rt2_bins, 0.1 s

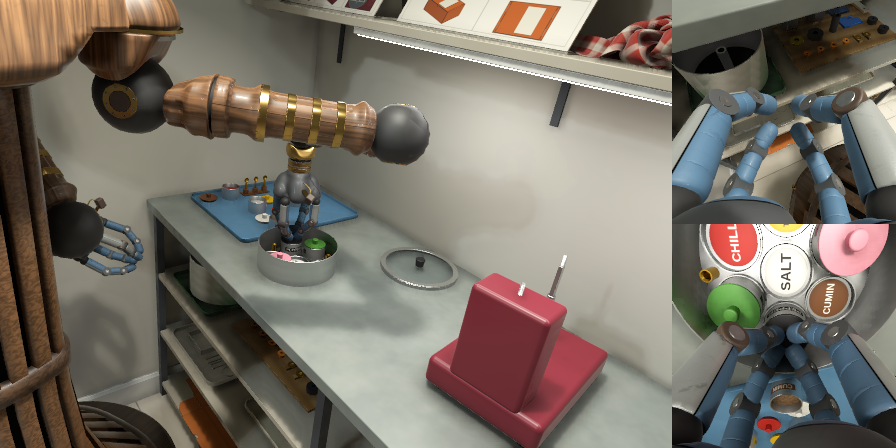R 548 -315 886, 0 0 -100, 0 100 0, 9, tips 0 -13 178, 17 1 179, 0 16 179, -12 0 178. L 350 66 763, 57 -66 -49, -32 -73 60, 29, tips 0 25 178, 24 0 178, 0 -24 178, -24 0 178. Base. Camera -540 -890 1495, 84 35 -42, 43 -89 12

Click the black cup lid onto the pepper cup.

0 128 128 128 128 128 128 255 128 123 130 136 129 133 127 135 132 122 128 132 128 128 128 128 128 128 217 128 128 128 128 128 128 128 128 128 128 128 128 128 128 128
